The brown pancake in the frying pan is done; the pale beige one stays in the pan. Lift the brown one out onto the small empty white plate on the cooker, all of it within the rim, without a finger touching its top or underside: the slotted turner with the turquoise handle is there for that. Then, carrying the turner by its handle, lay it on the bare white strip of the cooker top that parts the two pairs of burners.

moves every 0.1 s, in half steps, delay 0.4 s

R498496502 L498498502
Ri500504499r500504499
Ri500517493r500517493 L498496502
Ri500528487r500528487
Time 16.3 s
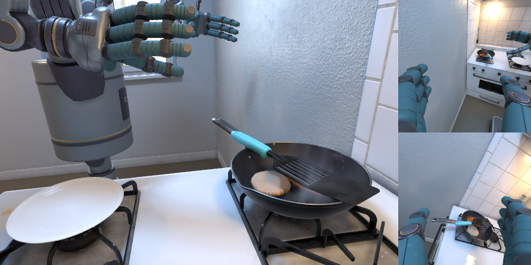C520 R487500404598520508516460410202t500381732i537616735m500616735r463616735e399371396 L518482570546532417412501452202t500620732i537383734m500383734r463383734e418361634

Ri500537478r500537478
Ri500527482r500527482
Ri500520485r500520485
Ri500511491r500511491
hold
Ri500501499r500501499
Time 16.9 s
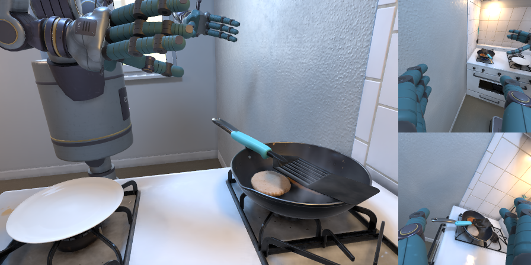C520 R487500404598520508516460410202t500381732i537649718m500616735r463649718e399371396 L518482570546532417412501452202t500620732i537383734m500383734r463383734e418361634

Ri500502498r500502498
Re518502501
Re530502504
R499496504e532502504
Re529502506
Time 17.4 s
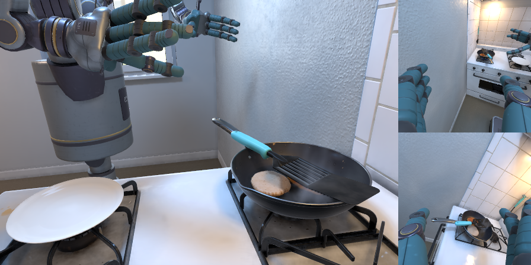C520 R487500404598520508516460410202t500381732i537662709m500616735r463662709e399371396 L518482570546532417412501452202t500620732i537383734m500383734r463383734e418361634

Re529504506
Re529504506
Re530504504
Re532504504
Re531506506
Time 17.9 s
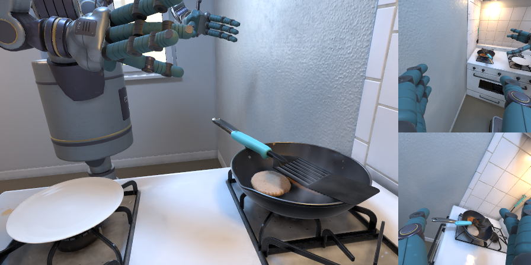C520 R487500404598520508516460410202t500381732i537662709m500616735r463662709e405371397 L518482570546532417412501452202t500620732i537383734m500383734r463383734e418361634

Re531506506
Re533506506
Re536506505
Re535508507
Re535508507
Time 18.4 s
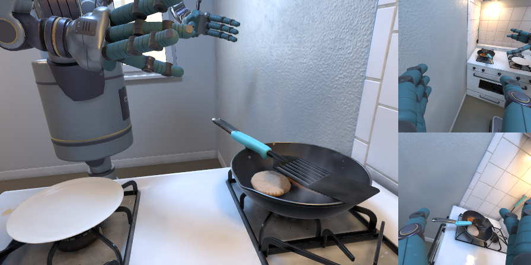C520 R487500404598520508516460410202t500381732i537662709m500616735r463662709e412371399 L518482570546532417412501452202t500620732i537383734m500383734r463383734e418361634

Re537510507
Re539510507
R499496504e539512507
Re541514510
Re543514510
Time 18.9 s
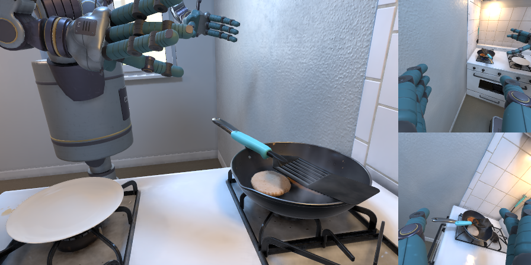C520 R487500404598521508516460410202t500381732i537662709m500616735r463662709e420372401 L518482570546532417412501452202t500620732i537383734m500383734r463383734e418361634

Re545516511
Re545518511
Re547520511
Re551522512
Re553524512
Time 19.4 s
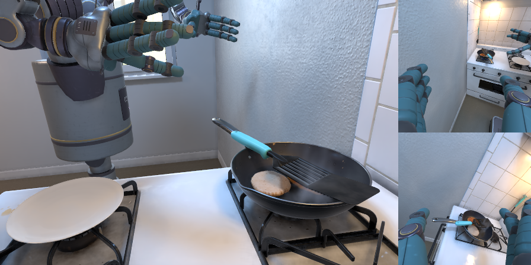C520 R487500404597521508516460410202t500381732i537662709m500616735r463662709e429374404 L518482570546532417412501452202t500620732i537383734m500383734r463383734e418361634

Re552528514
R497496504500500498500e554530514
Re554532514
Re556534515
R500498502e558538517
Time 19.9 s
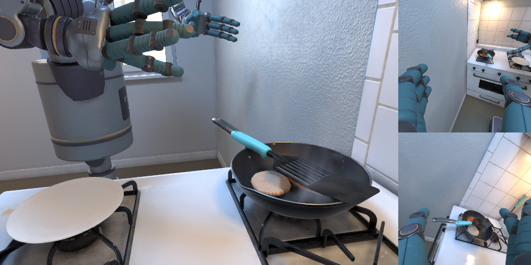C520 R487500404597521508516460410202t500381732i537662709m500616735r463662709e440377407 L518482570546532417412501452202t500620732i537383734m500383734r463383734e418361634

Re557540519
Re557544519
R500496502500500498500t500503500i500502498m500497500r500502498e549536520
R504498501501496504500t500509500m500491500e520502522
R511500498504494511500t500512500m500488500e492464529
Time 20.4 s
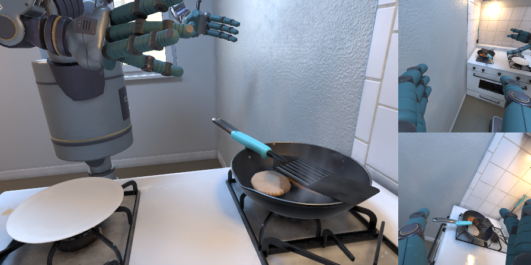C520 R487500404597521509517460410202t500381732i537662709m500616735r463662709e453384412 L518482570546532417412501452202t500620732i537383734m500383734r463383734e418361634

R516498493506492522500t500511500i500503497m500489500r500503497
R520496492507492530500t500508499m500489499
R524494492506496534500t500506500m500489500 L497498504
R523494494504500533500t500506500m500489500
R522494494502504531500t500507500m500488500
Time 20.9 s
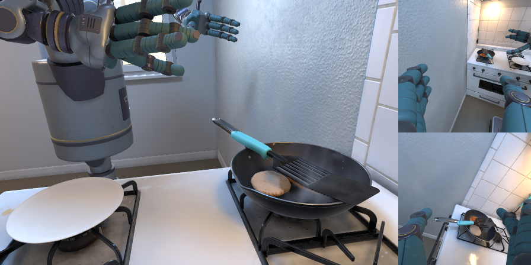C520 R489500403596526512522463410187t500391732i537661710m500605735r463661710e460386418 L518482570546532417412501452202t500620732i537383734m500383734r463383734e417361634

R522494494501508529500t500508500m500489500e510466600
R523494494501510527500t500508500m500489500e532488608
R527494495499514526500t500508500m500488500e540498620
R531496496499518528500t500508499m500488500e536504629
R533496496499522526500t500509499m500488500
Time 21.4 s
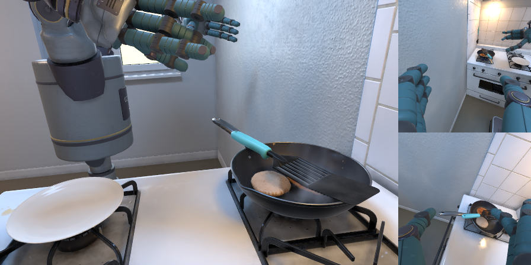C520 R494501401584551518533478408159t500401732i537660711m500588735r463660711e456368439 L518482570546532417412501452202t500620732i537383734m500383734r463383734e418361634

R531498496497526524500t500509500m500488500
R529500495494530519500t500509500m500488500
R529502495495534517500t500510500m500488500 L496496499
R529506497493536513500t500511500m500488500
R531510498494536511500t500511500m500495500e523544614
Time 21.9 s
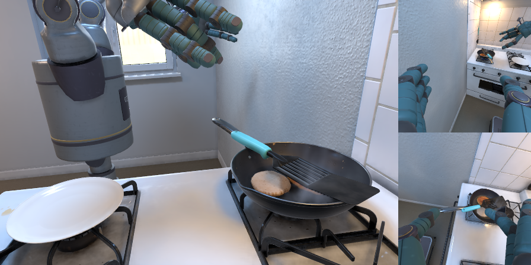C520 R501502398570571508524488404129t500413732i537660711m500571735r463660711e464367468 L518483570546532417412501452202t500620732i537383734m500383734r463383734e418361634

R529516497493536507500t500510500m500495500e521548606
R527518497493536505500t500510500e516550597
R525522497493536503500t500511500e514552588
R525526497494538501500t500512500e513552582
R525532497494538497500t500501500m500497500e513554572
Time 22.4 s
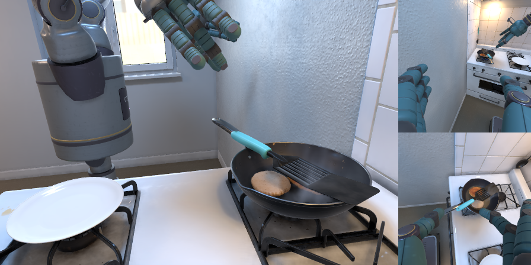C520 R509504396558580486495487401100t500427732i537660711m500556735r463660711e469373498 L518482570546532417412501452202t500620732i537383734m500383734r463383734e417361634

R525534497495536495500t500506499i500502498m500487498r500502498e514556564
R523538494495536493500t500503500i500504496m500499500r500504496e517560558
R523540494496536491500t500505500m500503500e517558552
R521544496496536487500t500504500i500506494r500506494e519566548
R521546498497534485500e524586554
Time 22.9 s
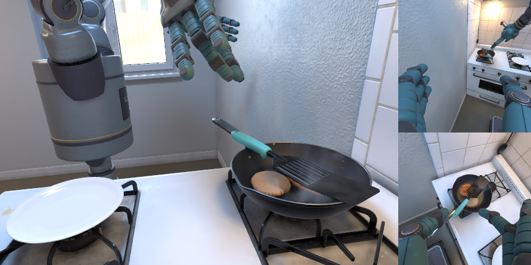C520 R516511394549580465463483409085t500439732i537660711m500552735r463660711e472384519 L518482570546532417412501452202t500620732i537383734m500383734r463383734e417361634

R519548496497532483500i500504496r500504496e526596554
R519550496497530481500e524594545
R519550496498530479500i500504496r500504496e520592543
R517550495496530477500i500504496r500504496e516594542
R513542496497524481500i500504496r500504496e513592539
